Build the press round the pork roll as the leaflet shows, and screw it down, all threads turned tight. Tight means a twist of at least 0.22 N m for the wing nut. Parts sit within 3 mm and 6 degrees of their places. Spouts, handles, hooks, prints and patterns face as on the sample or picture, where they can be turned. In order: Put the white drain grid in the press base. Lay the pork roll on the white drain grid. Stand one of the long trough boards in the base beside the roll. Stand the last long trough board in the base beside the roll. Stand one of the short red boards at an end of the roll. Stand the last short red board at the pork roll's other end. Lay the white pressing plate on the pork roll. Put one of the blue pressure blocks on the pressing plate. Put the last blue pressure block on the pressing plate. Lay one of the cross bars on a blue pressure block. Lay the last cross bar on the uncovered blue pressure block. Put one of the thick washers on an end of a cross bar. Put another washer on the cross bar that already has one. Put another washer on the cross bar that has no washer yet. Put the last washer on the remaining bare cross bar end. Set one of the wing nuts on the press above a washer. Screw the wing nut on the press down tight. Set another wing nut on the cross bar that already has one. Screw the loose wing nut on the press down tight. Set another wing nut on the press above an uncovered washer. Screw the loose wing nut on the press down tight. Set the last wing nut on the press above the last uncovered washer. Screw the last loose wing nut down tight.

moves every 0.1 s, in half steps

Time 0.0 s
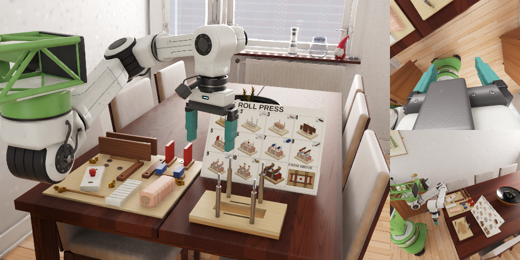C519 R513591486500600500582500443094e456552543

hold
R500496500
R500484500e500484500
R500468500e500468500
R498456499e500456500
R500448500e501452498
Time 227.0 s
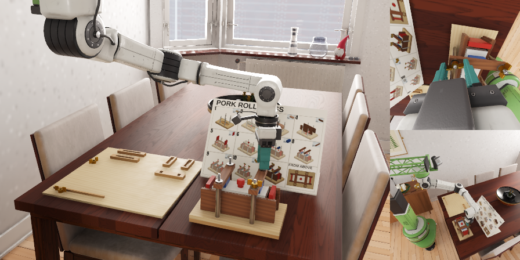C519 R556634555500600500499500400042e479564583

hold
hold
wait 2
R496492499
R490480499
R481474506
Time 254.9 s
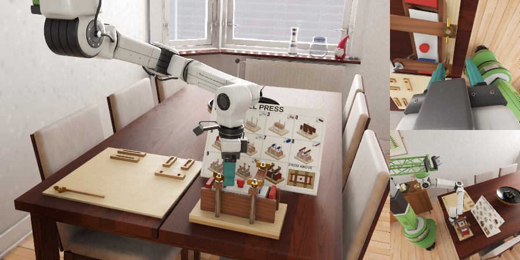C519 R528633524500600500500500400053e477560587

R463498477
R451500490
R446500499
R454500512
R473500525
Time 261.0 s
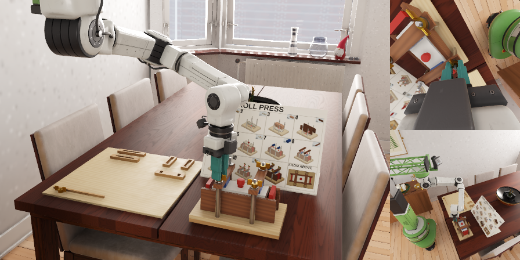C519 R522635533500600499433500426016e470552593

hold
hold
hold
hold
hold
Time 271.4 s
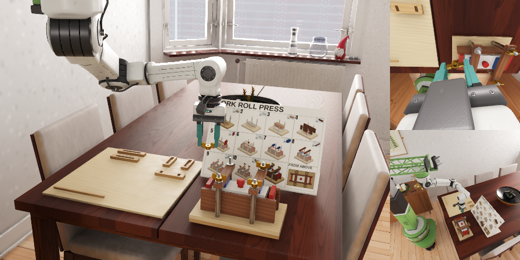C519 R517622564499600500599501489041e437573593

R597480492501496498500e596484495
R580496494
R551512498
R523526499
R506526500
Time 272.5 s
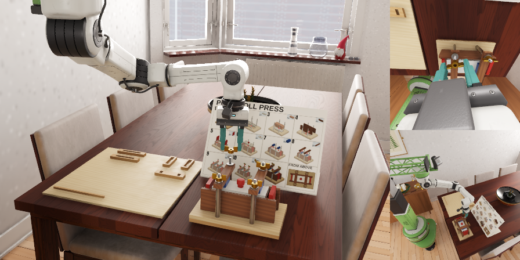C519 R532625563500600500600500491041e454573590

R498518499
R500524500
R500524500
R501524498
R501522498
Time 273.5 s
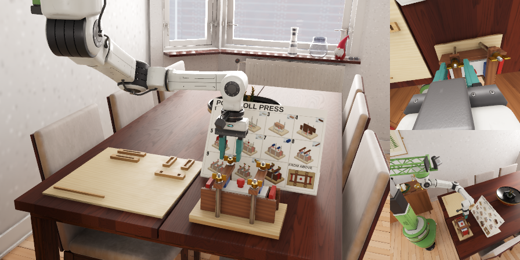C519 R532633563500600500593500462041e454574590

R500504500500606500500e508464515
R500504500500614500500
R500504500502614501500
R500504500502602501500e509470511
R500504500500584500500
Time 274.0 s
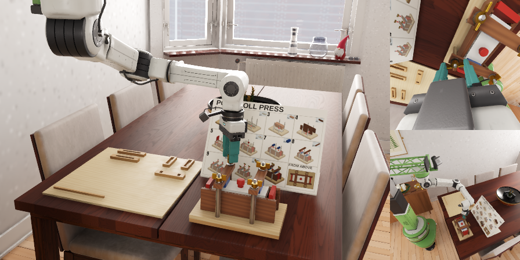C519 R532633563500600500530500405041e455566593

R500504500500558500500
R500504500502536501500
R500504500500518500500
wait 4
R500504500500500500511
hold
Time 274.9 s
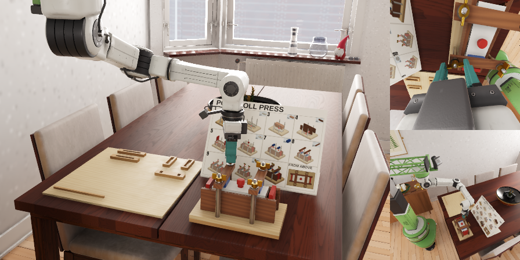C519 R532633563500600500500500400041e456564594

hold
hold
hold
hold
R496492499
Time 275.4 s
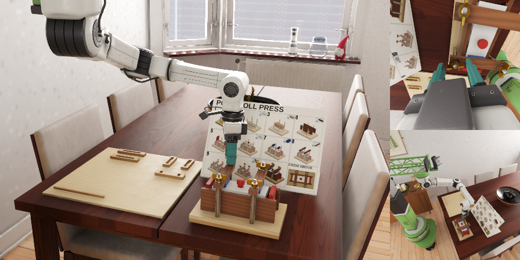C519 R532634563500600500500500400052e456564594

R490484497
R482482505
R472486516
R469494530e467488512
R479502539
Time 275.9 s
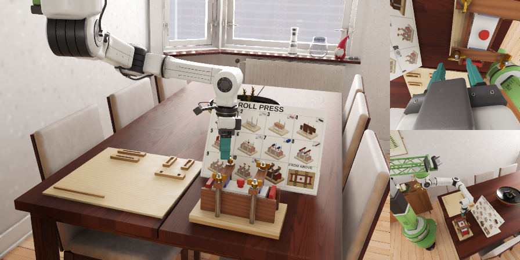C519 R527631565500600500500500400052e450562596

R492506544
R504506539
R518504529
R535502516
R547500505
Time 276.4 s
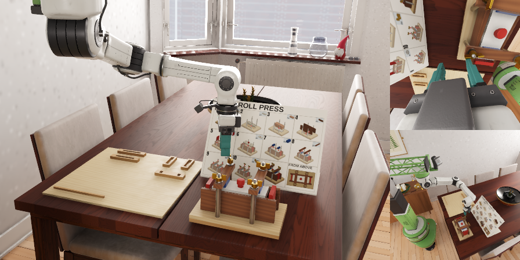C519 R529632575500600500500500400053e450561596

R553500498
R544500487
R527500475
R512500468
R498500466e507498498
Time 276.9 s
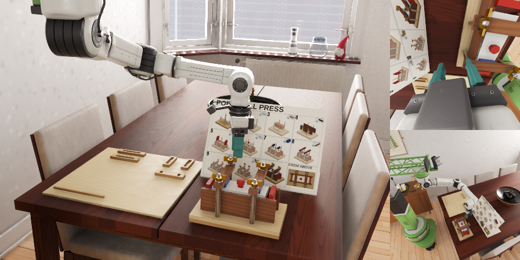C519 R538632571500600500500500400051e459562594

R483500467
R463498477
R451500490500500500500
R447500502
R456500513
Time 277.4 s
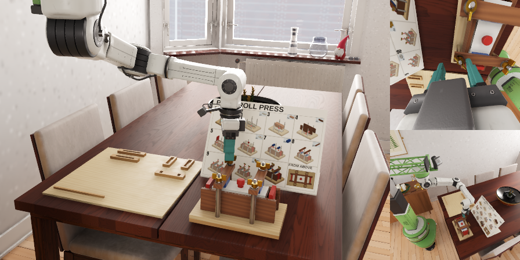C519 R529632567500600501500501400052e452562595

R471500524
R488500532
R502500534
R519498533e512488502
R537498522
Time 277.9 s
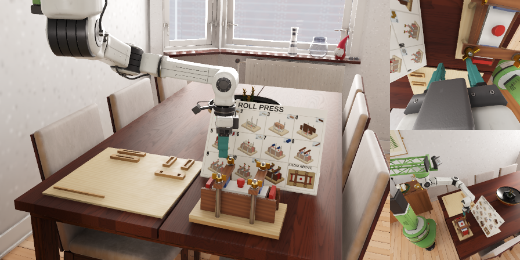C519 R527632573500600500500500400053e448562597

R549498510
R553500498
R546500488
R529500476
R511500468
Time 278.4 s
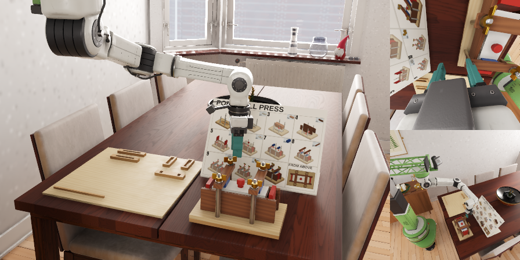C519 R537632573500600500500500400052e459561594

R497500465
R481500467
R463500477e474500508
R452500491e462496513
R447500502
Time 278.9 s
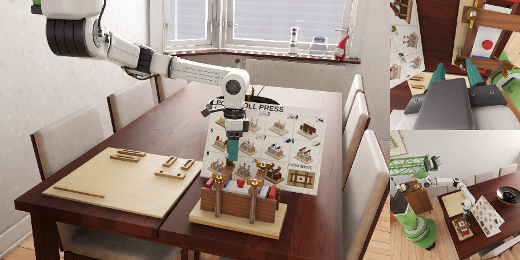C519 R532633566501600501500501400052e455562595

R454500512
R471500524
R488500532
R502500534
R519498531
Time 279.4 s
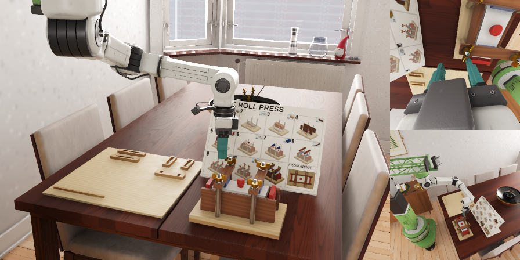C519 R526633571500600500500500400053e448562597

R537498522
R548498509
R553500498
R544500487
R527500475e532496492
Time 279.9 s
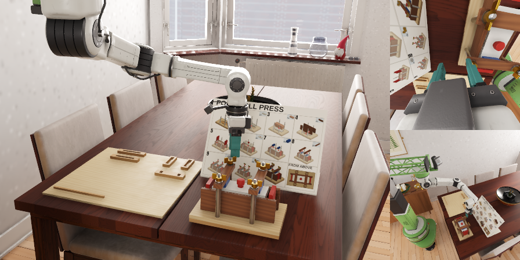C519 R537633574500600500500500400052e458562594

R511500468
R499500464
R483500467
R463500477
R451500490
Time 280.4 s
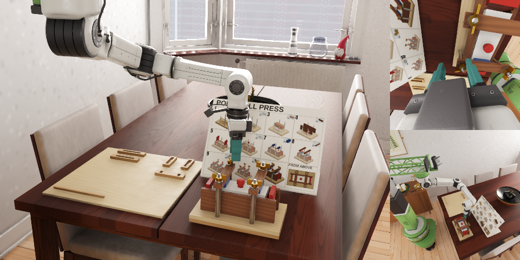C519 R535633567501600501500501400052e457562594

R448500500
R456500513
R471500524e467492510
R488500532
R502498534
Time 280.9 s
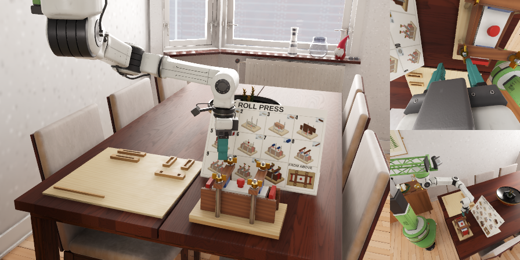C519 R526633570500600500500500400053e448562597

R519500531
R537500522
R548500509
R553498498
R545500485
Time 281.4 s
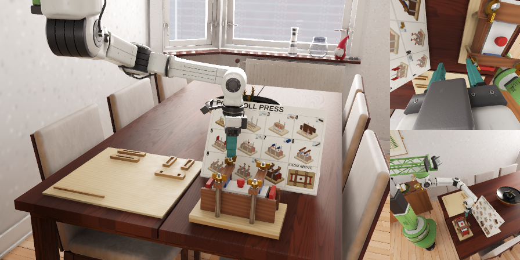C519 R534633575500600500500500400052e455561595

R529500476
R510500470
R498500466e507498498
R483500467
R463500477
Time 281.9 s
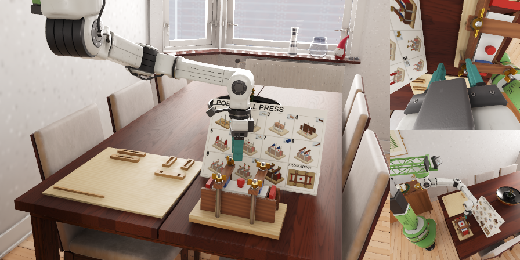C519 R537633569500600501500501400052e459562594

R450500492
R442500504
R465504499
R511510478
R533512469
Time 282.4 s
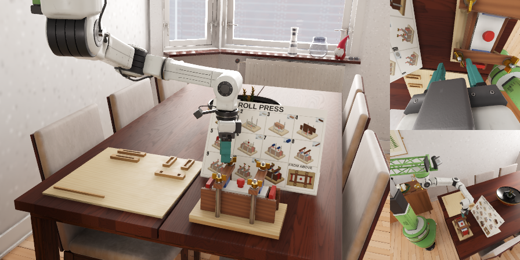C519 R529634565500600501500501400052e453563595

R523506482
R506500496
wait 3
R500500500500500500460
R500500500500500500460
R500500500500500500460
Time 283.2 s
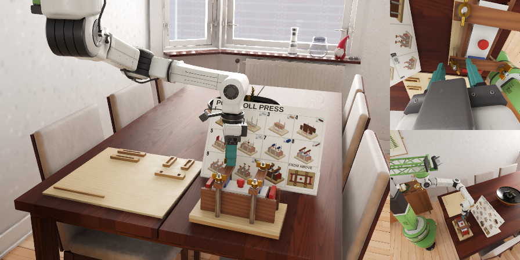C519 R532635563500600501500501400052e456564594

hold
R500498500500500500460
R500498500500500500460
hold
hold
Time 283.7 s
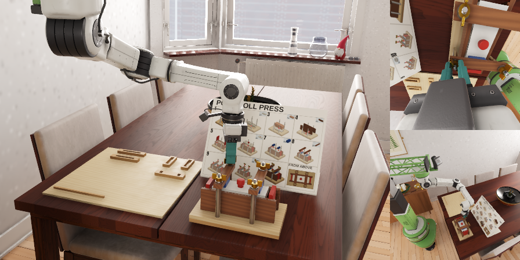C519 R532635563500600501500501400018e456564594

R498500499
Re501494503
R498500499500504500500
R498500499500532500500
R500500500500562500500
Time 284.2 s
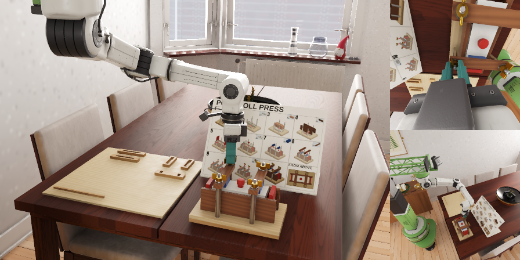C519 R532635563501600501491501400016e456563594

R500500500500578500500
R500500500500578500500e509476505
R500500500502562501500
R500500500502542501500
R500500500500526500500
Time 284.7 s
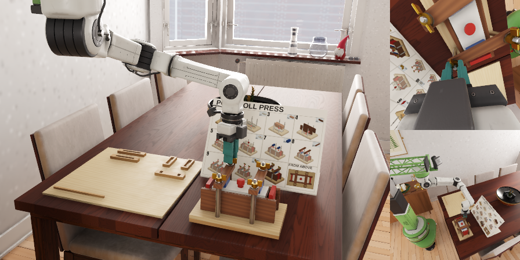C519 R532635563500600500439501421016e458559595

R500500500500518500500
hold
hold
hold
R500500500500504500540
R500500500500502500540
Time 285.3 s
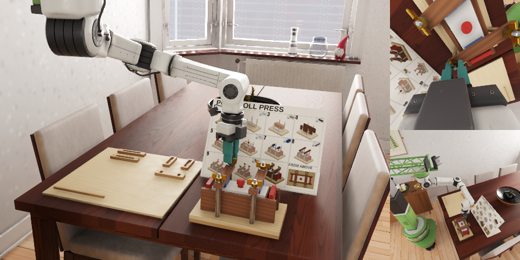C519 R532635563500600500433500426016e458558595

R500500500500502500540
R500500500500502500540
R498500499500502500533
hold
hold
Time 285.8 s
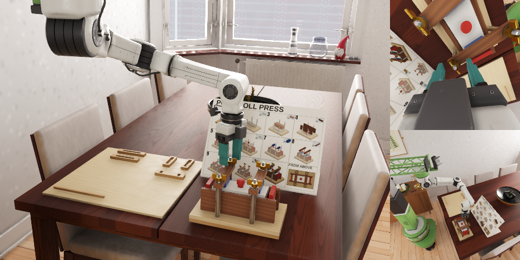C519 R532635563500600500433500426055e458559595

hold
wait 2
R501492498
R501482498
R501466498
R499448496
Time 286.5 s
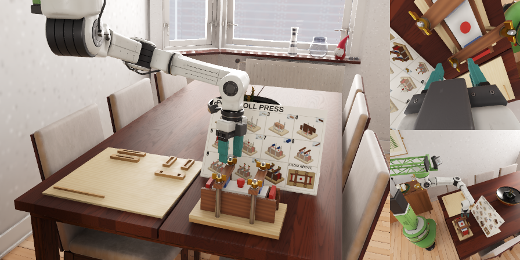C519 R532632563501600500433500426061e458557596

R497432484e505460510
R495424469
R493426462
R493434462
R493450468
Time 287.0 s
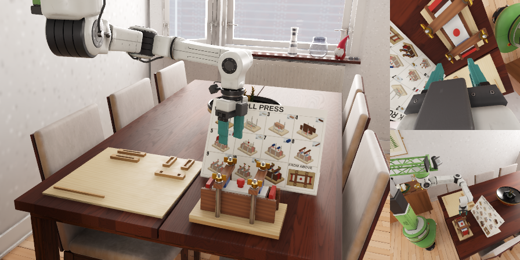C519 R531614555501600500432501426061e460548598

R497464478
R499478485
hold
hold
hold
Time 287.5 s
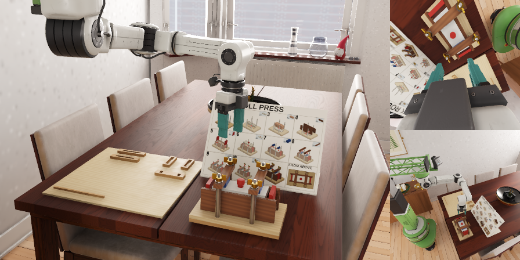C519 R530608552500600500433500426061e461545598

hold
hold
hold
hold
hold
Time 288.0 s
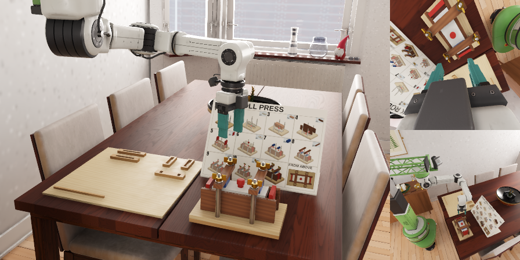C519 R530608552500600500432500426061e461545598

hold
hold
hold
hold
hold
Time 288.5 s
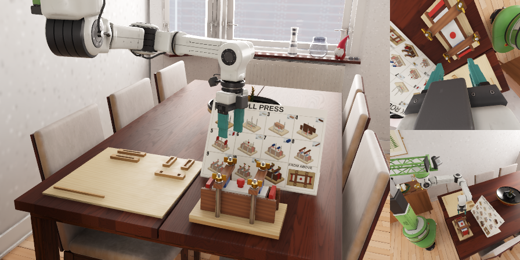C519 R530608552500600500432500426061e461545598

done
